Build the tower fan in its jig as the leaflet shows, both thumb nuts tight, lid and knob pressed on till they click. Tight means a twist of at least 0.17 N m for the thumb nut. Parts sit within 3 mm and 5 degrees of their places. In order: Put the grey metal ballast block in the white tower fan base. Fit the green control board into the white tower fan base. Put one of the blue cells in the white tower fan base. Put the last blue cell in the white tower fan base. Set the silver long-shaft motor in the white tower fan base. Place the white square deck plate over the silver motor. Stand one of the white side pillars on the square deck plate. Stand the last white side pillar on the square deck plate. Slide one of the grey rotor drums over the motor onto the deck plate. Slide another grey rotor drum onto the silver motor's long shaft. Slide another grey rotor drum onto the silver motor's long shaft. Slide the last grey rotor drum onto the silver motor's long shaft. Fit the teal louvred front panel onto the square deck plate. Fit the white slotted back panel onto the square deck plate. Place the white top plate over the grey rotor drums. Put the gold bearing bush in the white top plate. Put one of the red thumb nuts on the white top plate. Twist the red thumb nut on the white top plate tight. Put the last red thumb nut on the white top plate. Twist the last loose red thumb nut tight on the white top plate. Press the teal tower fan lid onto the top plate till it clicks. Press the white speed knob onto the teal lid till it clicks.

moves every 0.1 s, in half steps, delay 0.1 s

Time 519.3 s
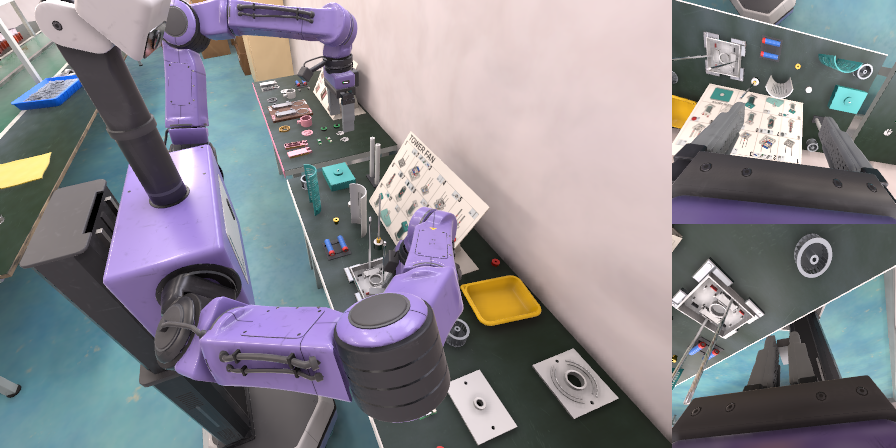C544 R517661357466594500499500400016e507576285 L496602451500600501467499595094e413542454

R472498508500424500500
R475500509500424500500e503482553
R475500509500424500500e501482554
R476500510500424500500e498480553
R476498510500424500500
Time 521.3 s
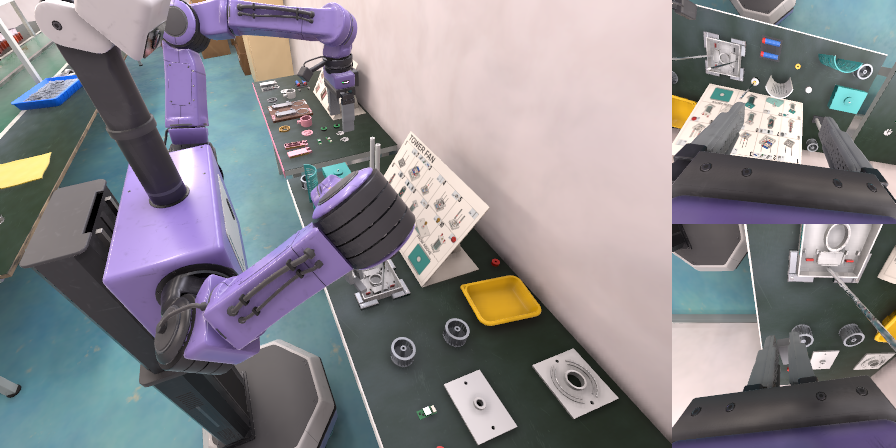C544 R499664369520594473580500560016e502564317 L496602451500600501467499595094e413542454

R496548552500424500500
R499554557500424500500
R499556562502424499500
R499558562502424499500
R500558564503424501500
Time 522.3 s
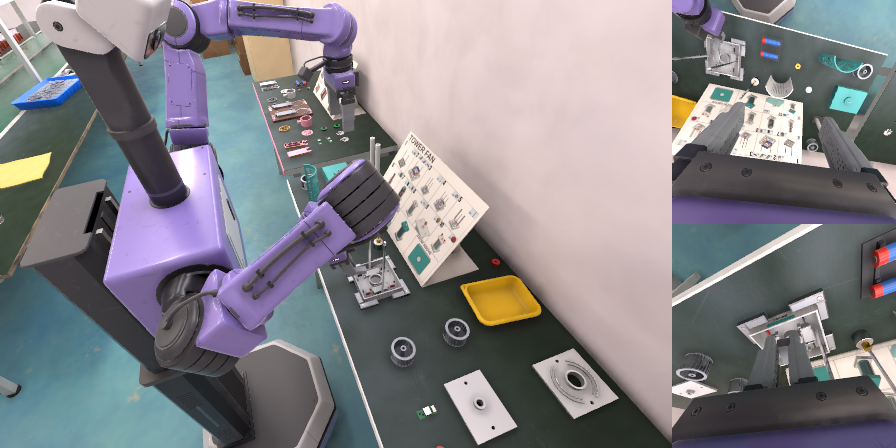C544 R499688394534594505484500599016e502576337 L496602451500600501467499595094e413542454

R549546542502468499500
R556534529
R544520515
R524508508
R507502501500500500500
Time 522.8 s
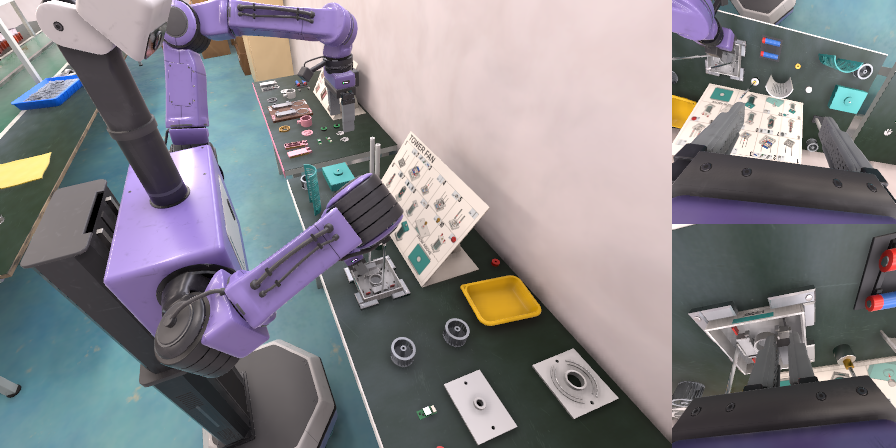C544 R507695400533594510470500595016e504582338 L497602451500600501467499595094e413542454

hold
hold
hold
R506512503
R509526504
R509530504
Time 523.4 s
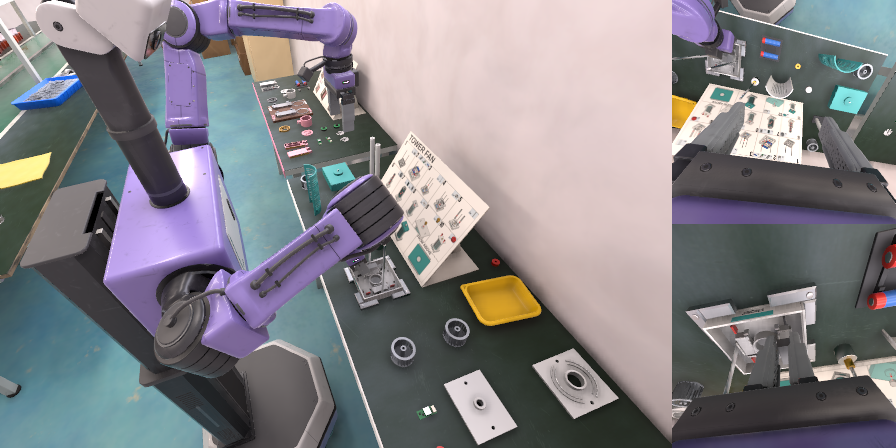C544 R508695400533594510470500595016e505584339 L496602451500600501467499595094e413542454

R504526503
hold
hold
hold
hold
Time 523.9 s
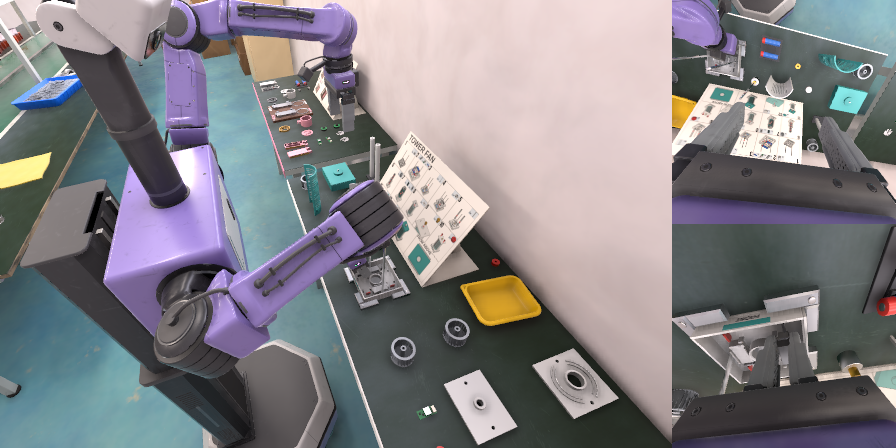C544 R509700401533594510470500595016e505586340 L496602451500600501467499595094e413542454

hold
R500500500500500500515
R500500500500500500507
hold
hold
R494490497
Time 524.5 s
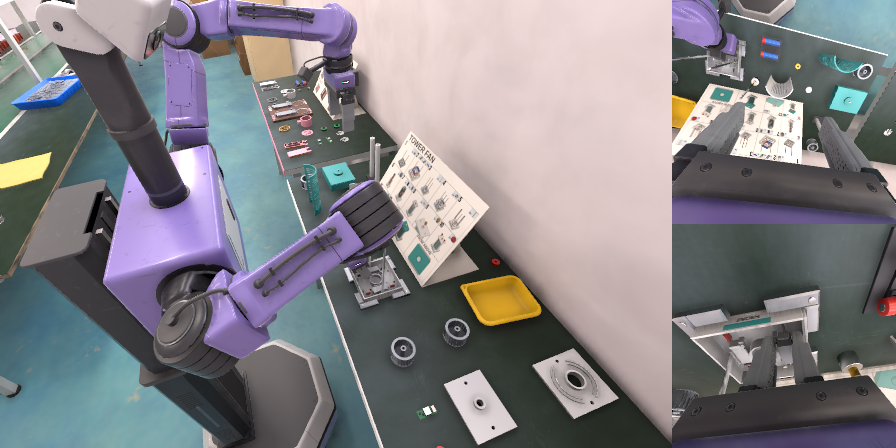C544 R509700401533594510470500595023e505586340 L496602451500600501467499595094e413542454

R481470494
R467450484501502502500
R458440472500504504500
R460448451501512511500
R474466425501524520500
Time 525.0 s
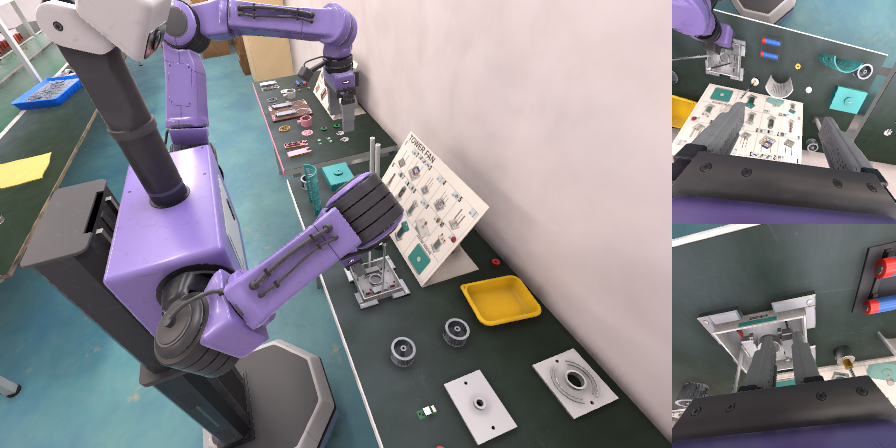C544 R503692398532594510471499596023e504581337 L496602451500600501467499595094e413542454

R485484404502532526500
R491492394502536530500
R494494390501538531500
R493492393502538533500
R493494393502538533500
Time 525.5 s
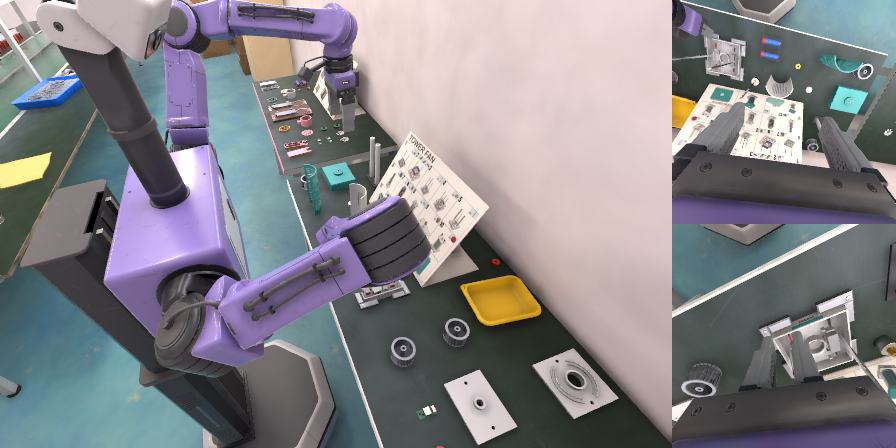C544 R500688376513599506497494600023e510576313 L496602451500600501468499595094e413542454

R493494393502538533500
R493494393502538533500e492506369
R493492393502538533500
R494492395502538533500
R497492395502538530500
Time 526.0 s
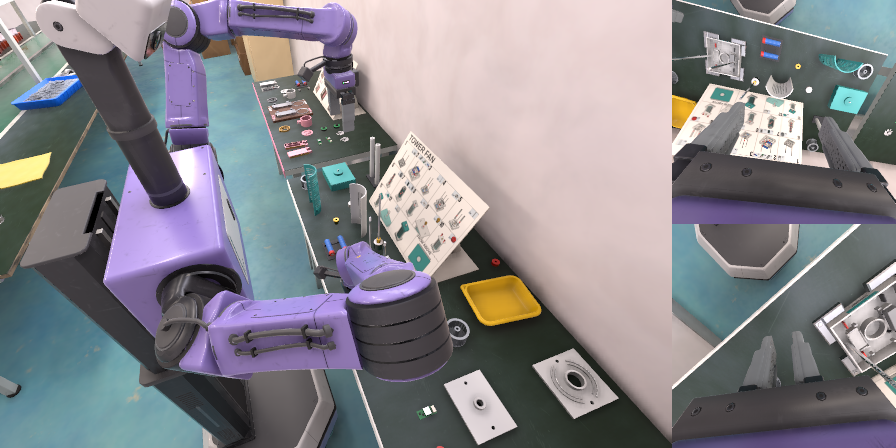C544 R499686356494600507523494597023e509577291 L496602451500600501467499595094e413542454

R503494399505538531500
R515498404509538529500
R528502411511538530500
R542504417514538527500
R554508422518538525500
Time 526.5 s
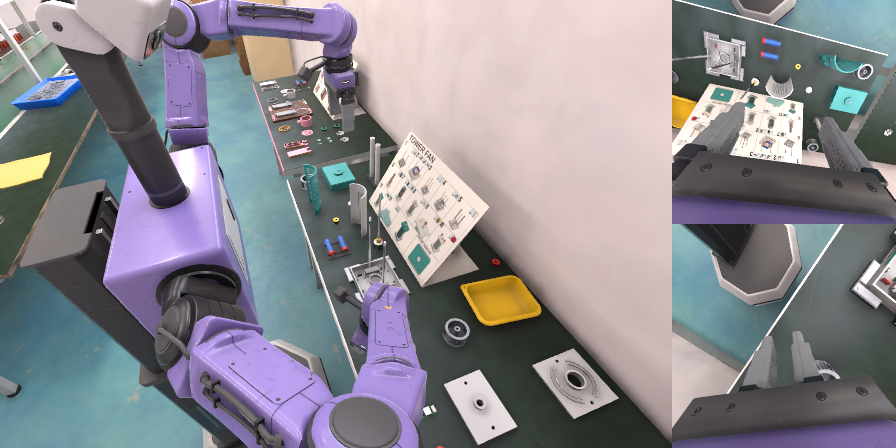C544 R503685335475595519551496586023e496587257 L496602451500600501467499595094e413542454

R563510426521538523500
R568512428523538522500
R571512429523538522500
R572512430523538522500
R573510432522538520500
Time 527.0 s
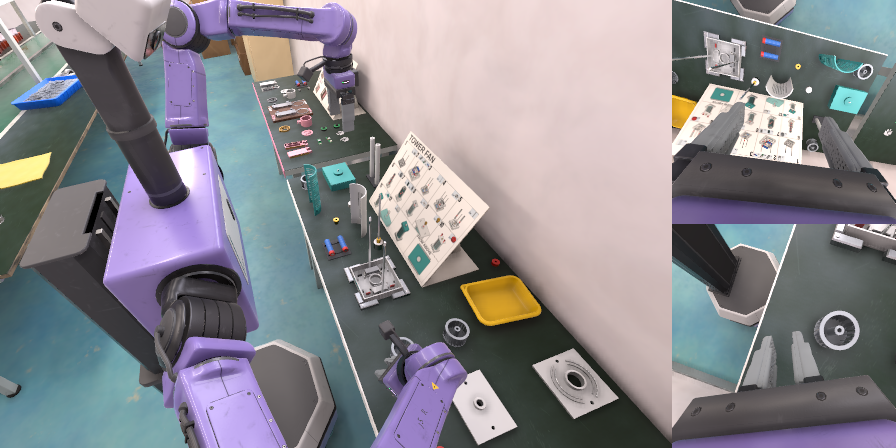C544 R517687320469585542574494567023e483600243 L496602451500600501467499595094e413542454

R575510431522536520500
R575508431522536520500
R575510431524536519500
R575508431524538519500
R567508438521534518500
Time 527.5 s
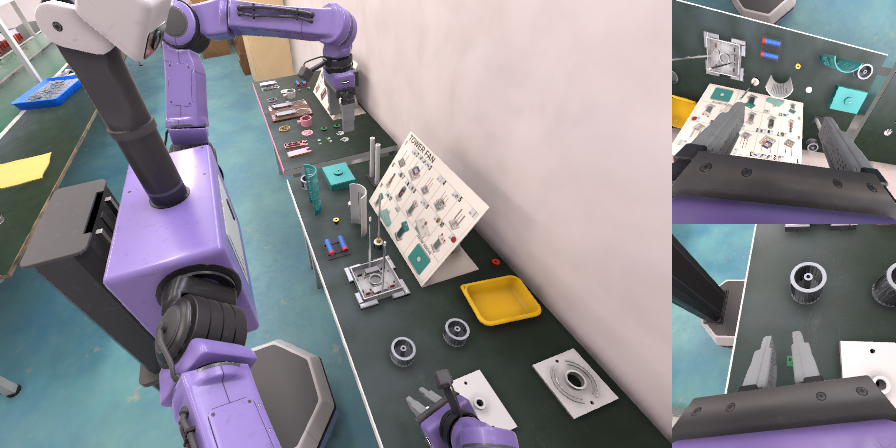C544 R532689305471572564589496545023e483603243 L496602451500600501467499595094e413542454

R557506450516528514500
R539504466512518510500
hold
R508500494
R502500499500502500500
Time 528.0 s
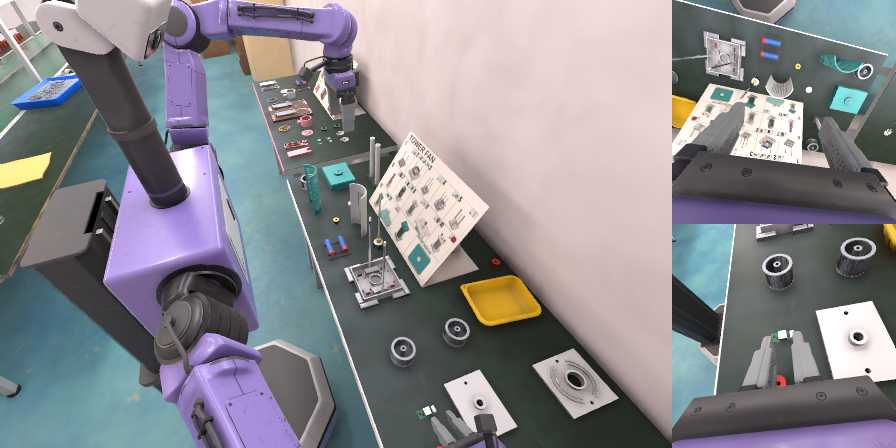C544 R540690298475564573595500532023e488604246 L496602451500600501468499595094e413542454

hold
hold
R492516515500502500524
R487534532500506500500
R483548545
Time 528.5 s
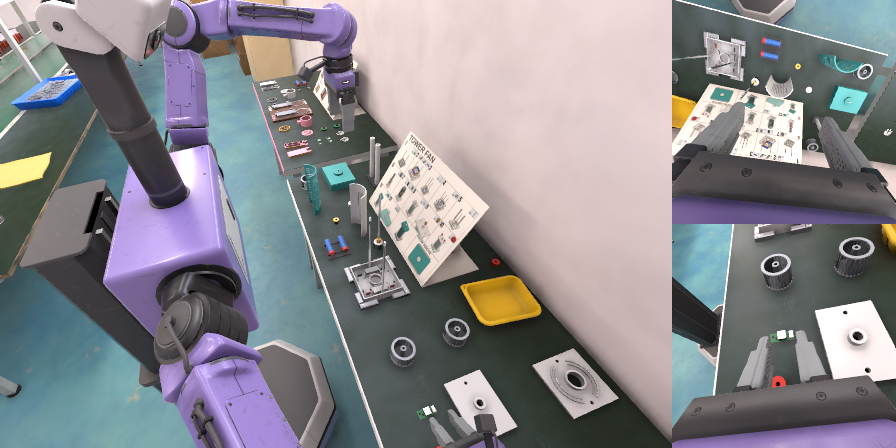C544 R539692300476564573595500531047e488604247 L496602451500600501467499595094e413542454

R483552550
R487544543
R489536535e515512510
R495520521e507508505
Re502506499
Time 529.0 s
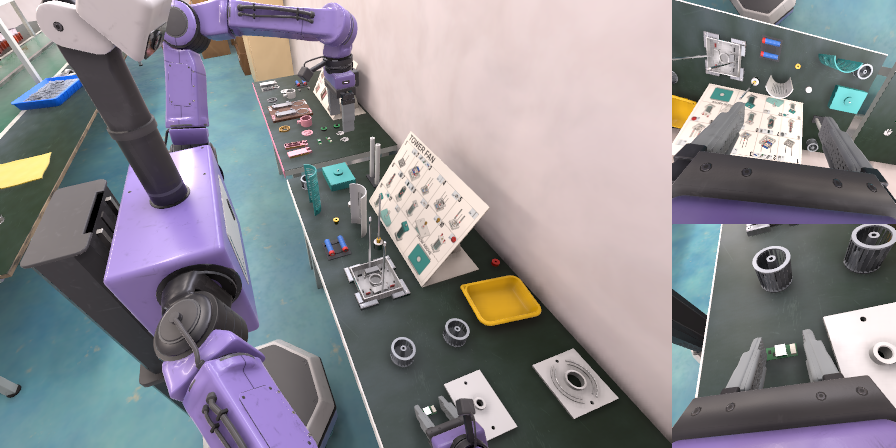C544 R537700308477564574596500530047e492606250 L496602451500600501467499595094e413542454

R499502503
hold
hold
hold
R500500500500500500460
R500500500500500500460
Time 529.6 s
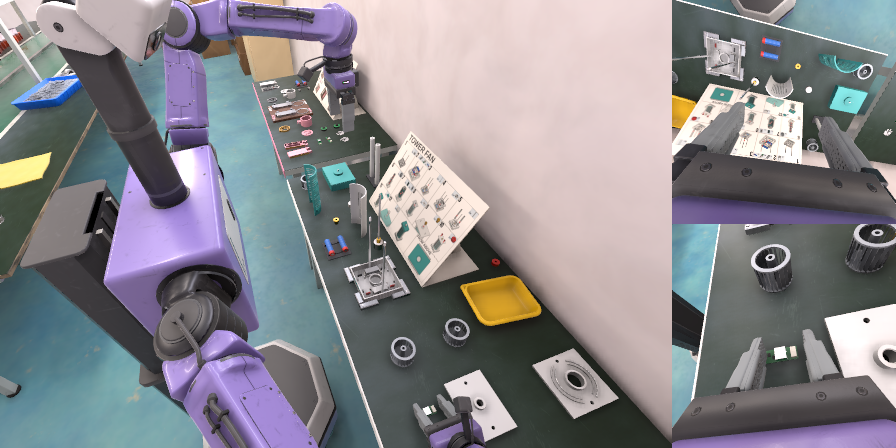C544 R536701309477564574596500529043e492607250 L496602451500600501467499595094e413543454

R500500500500500500460
R500500500500500500490
R500498500500500500490
R500498500500500500490
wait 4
R495470516
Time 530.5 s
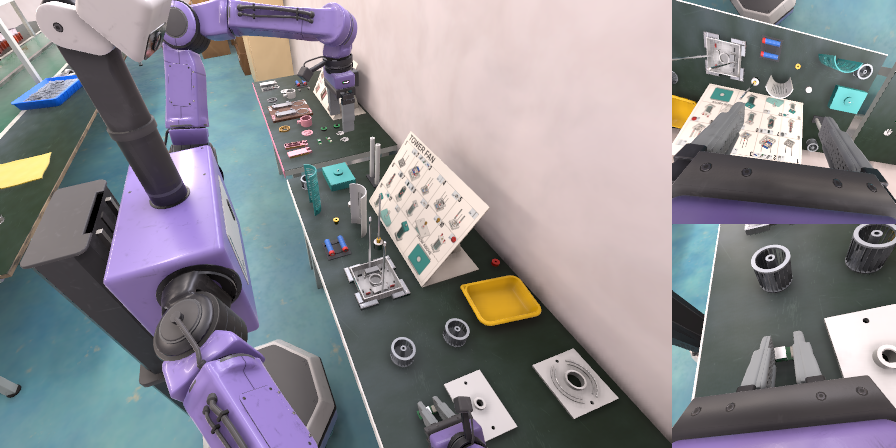C544 R536701309478564574596500529025e492607250 L496602451500600501467499595094e413543454

R491440534
R485412562
R480402583
R476400596
R476400601
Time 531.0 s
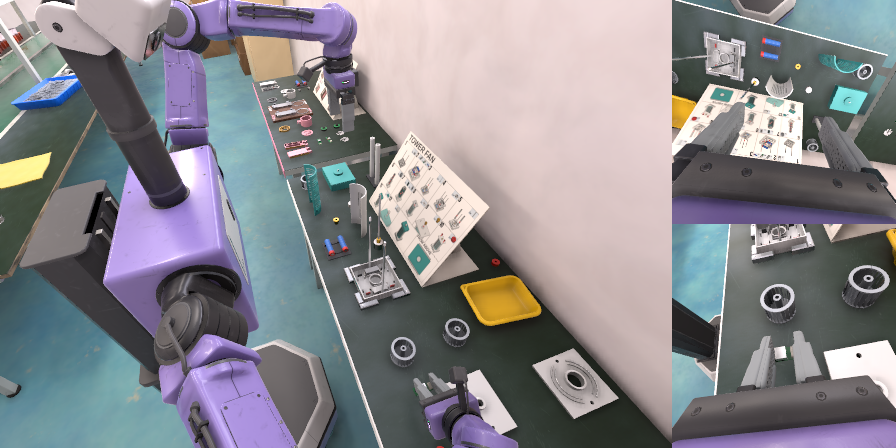C544 R533685321478564573596500529025e486604245 L496602451500600501467499595094e413543454

R475402602
R475402602
R474402600
R475400599
R476400601
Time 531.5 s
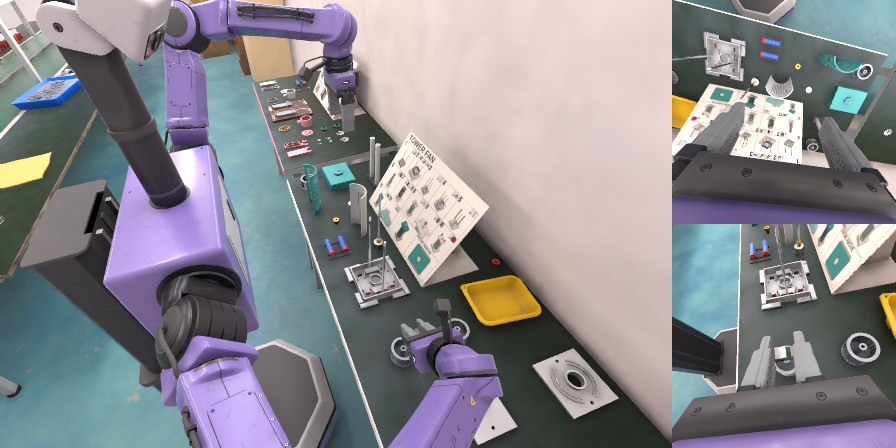C544 R528665342478564573596500529025e486598246 L496602451500600501467499595094e413543454

R476402601
R475402602
R475404602500498500500
R474412609
R471426617e543434572
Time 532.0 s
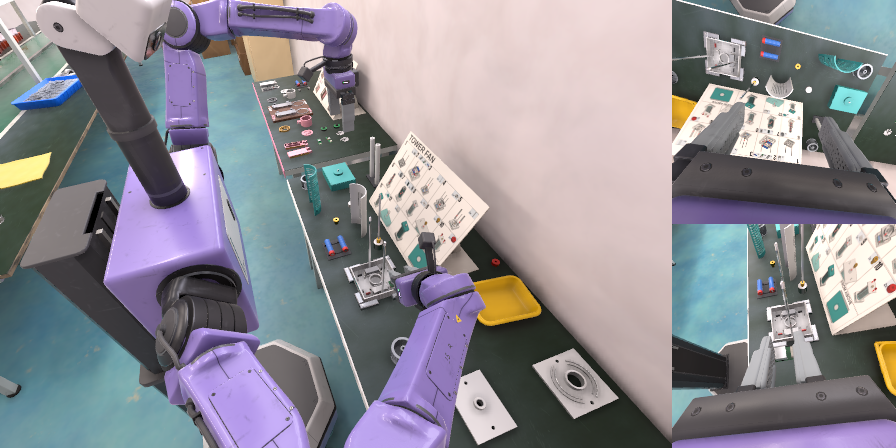C544 R523645363477565573595500530025e493586255 L496602451500600501467499595094e413543454

R470452627
R469478630e554466589
R474516613
R479546588e549520567
R489574551e541540544
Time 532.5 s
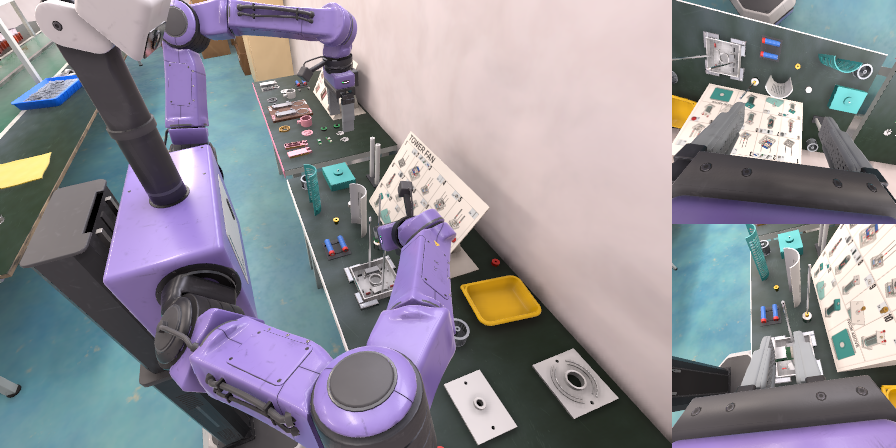C544 R517641388476565572595500531025e504580273 L496602451500600501467499595094e413542454

R494590523
R500600504
R502604499
R502604499
R502602499
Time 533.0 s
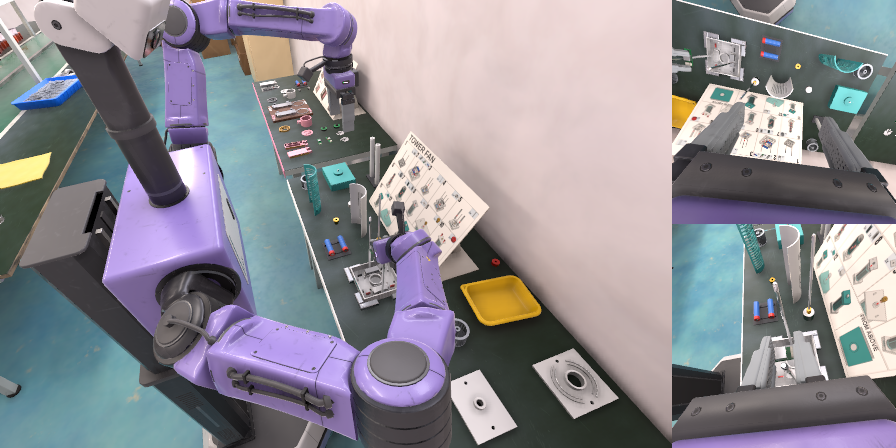C544 R517661391476564573595500530025e510591277 L496602451500600501468499595094e413542454

R500602500
R501600497
R499602498e514558522
R501600497
R500592500
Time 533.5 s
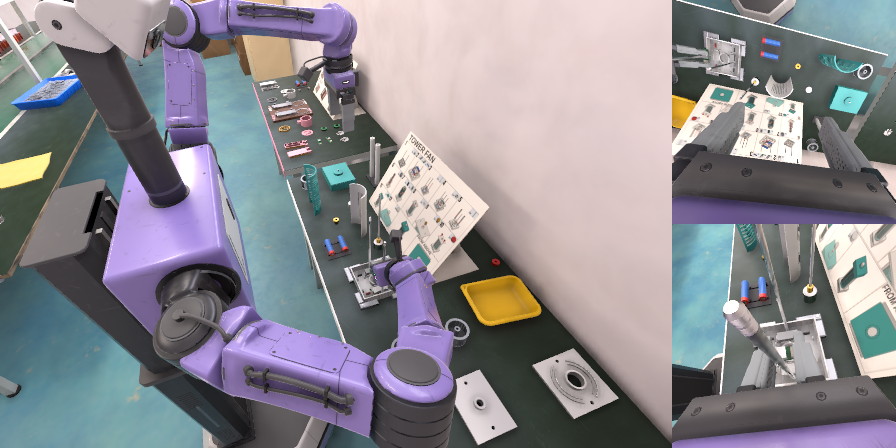C544 R517682391476564573595500531025e513603281 L496602451500600501467499595094e413542454

R500578500
R500552500
hold
hold
hold
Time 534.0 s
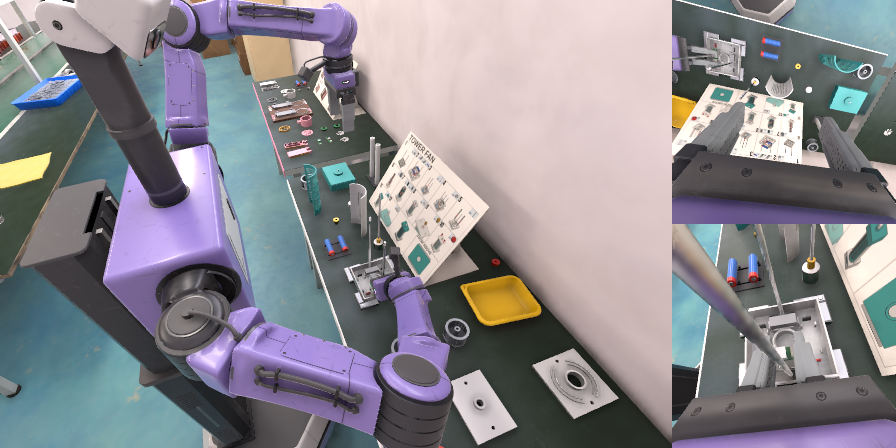C544 R517693391477564573595500530025e514611283 L496602451500600501467499595094e413542454

hold
R507512496
R512526493
R512532493
R507526496
hold
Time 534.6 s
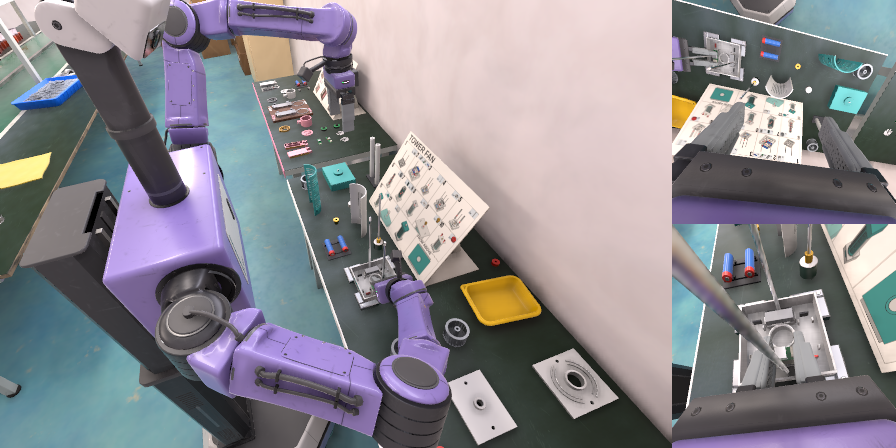C544 R518696390477564573595500530025e513614283 L496602451500600501467499595094e413542454

R500506500
hold
hold
hold
hold
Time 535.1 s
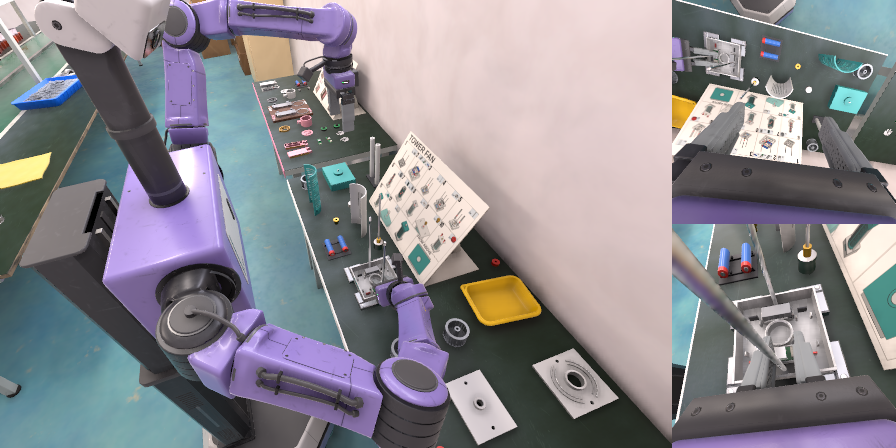C544 R519698390477564573595500530025e513615283 L496602451500600501467499595094e413542454

hold
L503502494497502499500
L509504486494504497500
L516506474489506492500e504500498
L523508463485508490500e502498495
L530510450481510485500e504498491
L538510439478512480500e506498494
